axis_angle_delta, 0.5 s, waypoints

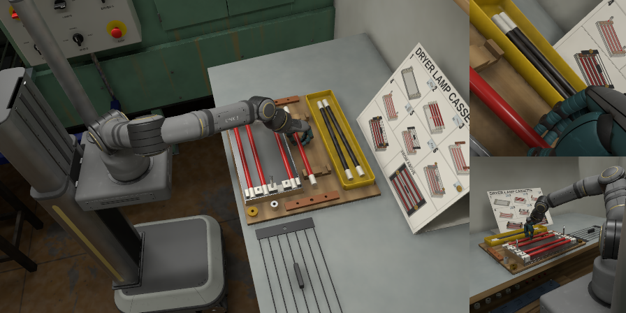R 590 -12 40, 0 0 -100, 100 10 0, 11, tips 13 28 104, 20 51 106, 5 51 106. Base. Camera 460 -816 1009, -6 63 -78, 99 -8 -13

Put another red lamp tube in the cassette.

position: -6.6 -0.6 4.5; rotation: 0.40 0.83 0.39 0.2; gripper: 0.0; thumb: 0.2 1.4 -0.5; index: -0.1 -0.8 -0.2; middle: 0.0 -0.6 -0.2
base: 0.0 0.0 0.0
